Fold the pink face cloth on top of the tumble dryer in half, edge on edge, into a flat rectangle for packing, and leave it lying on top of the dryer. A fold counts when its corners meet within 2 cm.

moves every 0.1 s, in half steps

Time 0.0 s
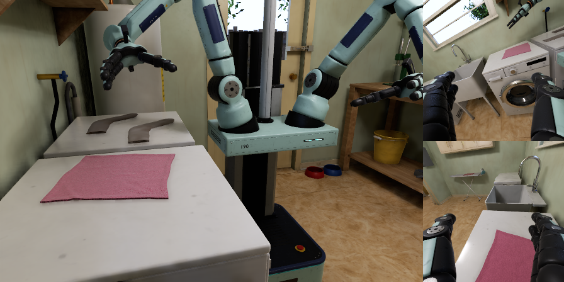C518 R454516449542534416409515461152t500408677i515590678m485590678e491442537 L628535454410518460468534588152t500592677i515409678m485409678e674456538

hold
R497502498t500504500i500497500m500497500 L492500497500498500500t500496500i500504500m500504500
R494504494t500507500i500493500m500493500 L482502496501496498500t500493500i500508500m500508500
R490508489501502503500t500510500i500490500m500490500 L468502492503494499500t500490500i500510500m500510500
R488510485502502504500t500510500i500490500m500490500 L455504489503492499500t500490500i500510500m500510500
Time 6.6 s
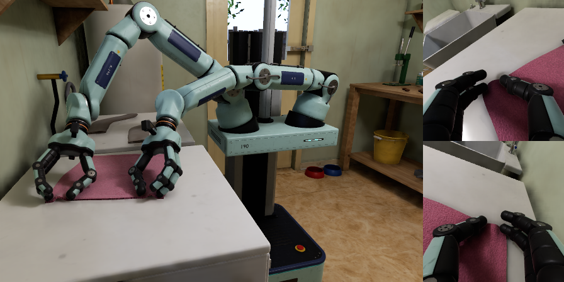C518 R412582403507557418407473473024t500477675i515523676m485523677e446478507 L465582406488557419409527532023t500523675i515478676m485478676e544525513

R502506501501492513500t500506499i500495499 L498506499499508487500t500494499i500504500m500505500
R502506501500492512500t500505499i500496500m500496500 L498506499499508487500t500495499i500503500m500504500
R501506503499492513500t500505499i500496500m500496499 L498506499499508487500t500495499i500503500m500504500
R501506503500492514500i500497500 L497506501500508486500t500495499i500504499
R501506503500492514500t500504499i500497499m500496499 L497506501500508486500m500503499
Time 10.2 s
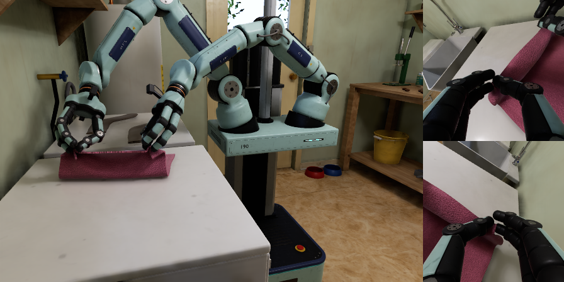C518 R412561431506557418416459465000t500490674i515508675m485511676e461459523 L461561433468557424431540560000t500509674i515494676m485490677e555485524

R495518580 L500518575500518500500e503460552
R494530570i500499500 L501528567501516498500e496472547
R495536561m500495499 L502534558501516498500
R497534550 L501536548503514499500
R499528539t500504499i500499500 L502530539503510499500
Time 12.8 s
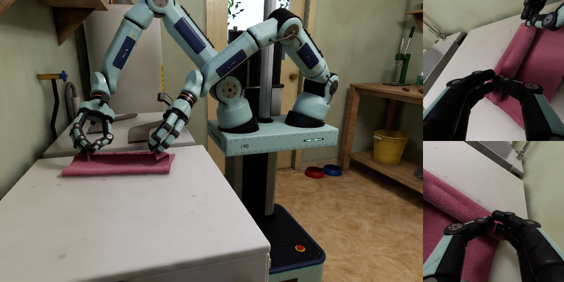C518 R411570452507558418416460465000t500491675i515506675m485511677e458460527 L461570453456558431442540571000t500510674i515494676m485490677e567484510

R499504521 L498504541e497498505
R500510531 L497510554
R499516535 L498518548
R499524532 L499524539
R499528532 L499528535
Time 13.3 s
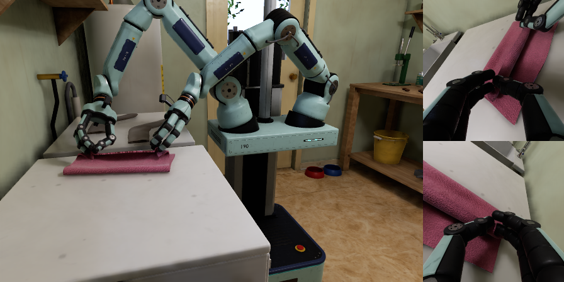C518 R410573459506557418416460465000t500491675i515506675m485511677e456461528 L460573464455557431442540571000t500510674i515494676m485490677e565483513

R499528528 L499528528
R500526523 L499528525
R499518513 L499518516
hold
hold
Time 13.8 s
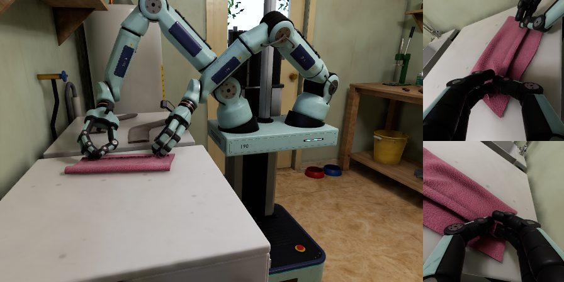C518 R410579464507557418415460465000t500491675i515506675m485511677e452464528 L460579470455557431442540571000t500510674i515494676m485490677e561485515

hold
hold
R502500501 Le505508489
L502500501e509514478
Le511518471
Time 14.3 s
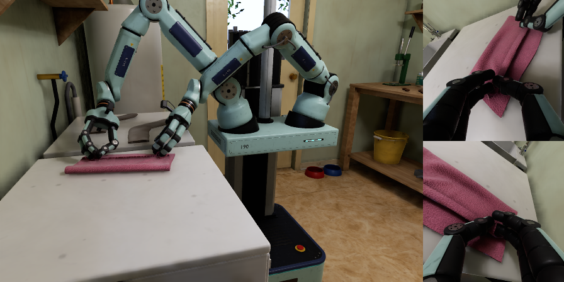C518 R410579464507558418416460465000t500491675i515506675m485511677e453464529 L460579470455557431442540571000t500510674i515494676m485490677e562486513

Le508518472
R499502502 L501502503
R500504507 L500504507
R498504511499502497500t500502499i500502501m500497499 L502504508501498503500t500497499i500498500m500502499
R495502508501504494500t500492501i500511502m500506500 L505502503504496505500t500508501i500489502m500493500
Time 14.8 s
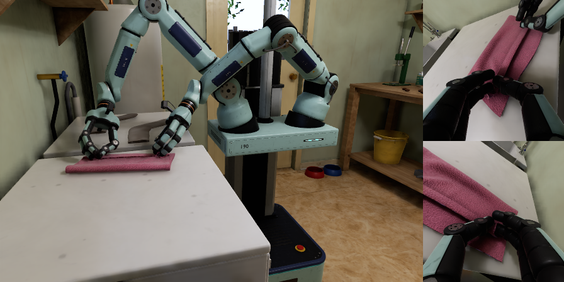C518 R410580465507557418415461466000t500490675i515507676m485511677e452464529 L460579471455557431441539571000t500510675i515493676m485490677e563489510

R493500503501504494500t500482502i500521502m500515501 L507500500504496505500t500518502i500479502m500483501e507504488
R494498501t500480502i500521502m500518501 Lt500520502i500479502m500482501e509510482
R494496501499502497500t500482501i500514501m500515501 L503498499t500518501m500485501
R493494503499504497500t500487500m500507500 L502494501501498503500t500512500m500493500
R493492503501506494500t500490500m500502500 L506490499503494507500t500506500m500498500
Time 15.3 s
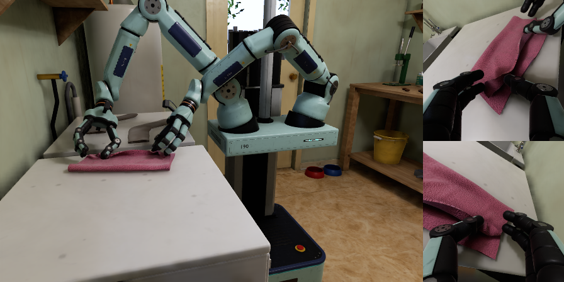C518 R408579466506557418412464468040t500467676i515529678m485530678e452464529 L461579471455557431438536570041t500534676i515471678m485470678e565489508

R495490504502508489500t500494501 L507488500506492509500t500499500
R496490502501506491500 L506490499505494508500t500496500i500502500m500502500e512504484
Rt500499501 Lt500493499i500505499m500505499e512518472
Rt500504500 L500498500502500501500t500490497i500508498m500507498e511528467
Rt500506500 Lt500493498m500506499e512532465
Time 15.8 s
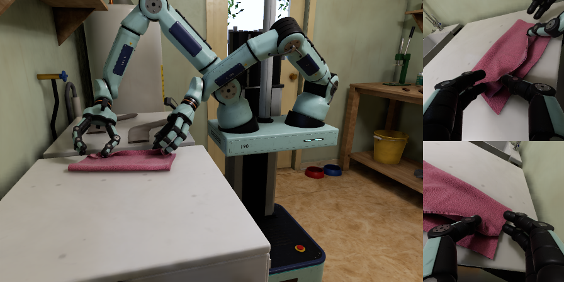C518 R407577466506558419410469471042t500465677i515529678m485530678e453464529 L462577471455558431434531569028t500526675i515476677m485476677e568492503

Lt500497500i500503500m500503500e511534467
Lt500501501m500500501e510536469
R500494500t500497500i500504500m500504500 L501496498t500503501i500498501m500498501e512530472
R501480503499502497500t500493500i500508500m500507500 L502490501501506503500t500508501i500492501m500492501
R501464506500504496500t500490500i500510500m500510500 L502482504502512504500t500514501i500485501m500486501
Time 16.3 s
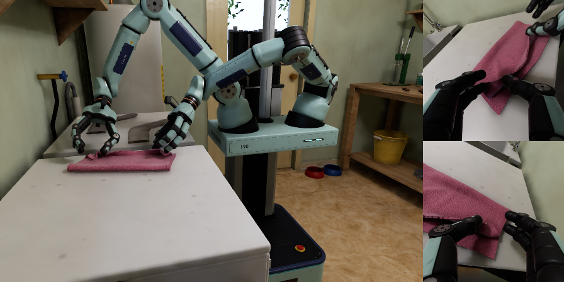C518 R407575467506558419409470472048t500464677i515535678m485535678e454463529 L462576471453558433436530571035t500530676i515473678m485473678e571499495

R499452509500504496500 L504474505504514505500t500514501i500484500m500485500
R497444508499504494500 L502470504504518505500i500489500m500489500
R496442510500504493500 L503470507504520505500
R497442508500504493500 L505470508504518505500
R497440508500504493500 L507470511504518505500e543478487
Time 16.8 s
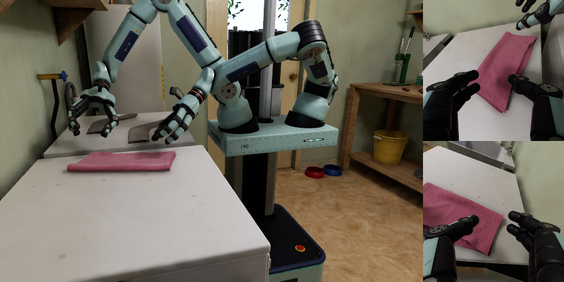C518 R406560469506557418406475476059t500458677i515540678m485540678e462456531 L462568473441557443447525581059t500542676i515460678m485460678e582495491

R496446507501502494500 L508476514504518505500
R495456504500502496500 L509486513504514505500
R497470501499502497500 L508494510503510502500
hold
R499496502 L501498503
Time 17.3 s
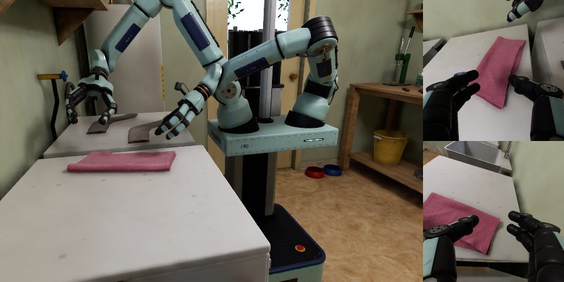C518 R406551470506558419405478477059t500458677i515540678m485540678e468453532 L464565476435557450454522586059t500542676i515460678m485460678e589492488

hold
hold
hold
hold
hold
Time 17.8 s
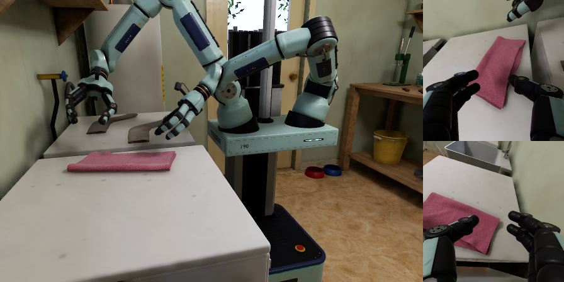C518 R406552470506558419405478477059t500458677i515540678m485540678e468453532 L464565476435557450454522586059t500542676i515460678m485460678e589492488

hold
hold
hold
hold
hold
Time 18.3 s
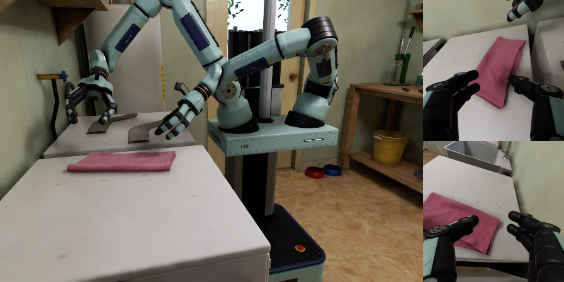C518 R406552470506558418405478477059t500458677i515540678m485540678e468453532 L464565476435557450454522586059t500542676i515460678m485460678e589492488

done
